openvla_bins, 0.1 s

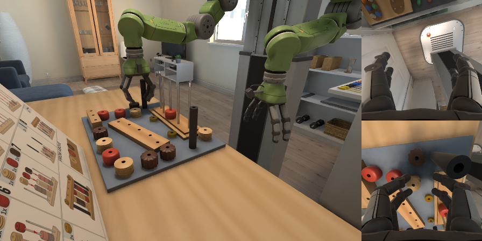R -160 -87 733, 0 90 43, 89 -20 41, 44, tips 18 -30 147, 18 30 147, -18 30 146, -18 -30 146. L 274 21 626, 0 90 43, -28 -41 87, 126, tips 18 74 147, 18 -74 147, -18 -74 147, -18 74 147. Base. Camera 1095, 0 -90 -43

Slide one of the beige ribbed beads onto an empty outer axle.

127 127 124 128 133 130 89 128 128 128 128 128 128 128 128 128 128 128 128 128 128 128 128 128 128 255 128 128 128 128 128 128 128 128 128 128 128 128 128 128 128
